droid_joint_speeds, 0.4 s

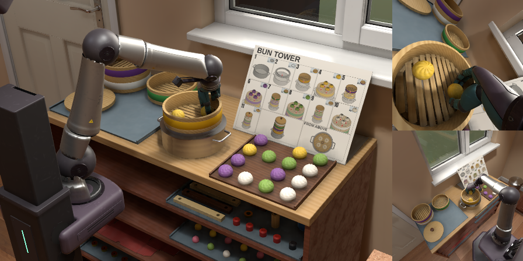R joints 33 20 6 94 39 56 -94, 531 -131 115, 6 -6 -100, 71 71 0, 36, tips 15 20 124, 24 71 125, 6 71 125, -10 42 59, -22 40 54. Torso joints 501. Base. Camera -808 -1115 1045, 68 52 -52, 59 -81 -5

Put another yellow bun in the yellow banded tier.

[0.00, 0.00, 0.00, 0.00, 0.00, 0.00, 0.00, 0.78, -0.001, -0.008, 0.002, 0.000, 0.000, 0.000, 0.000, 0.000, 0.002, 0.000, 0.000, 0.000, 0.000, 0.000, 0.000, 0.000, 0.000, 0.000, 0.000]
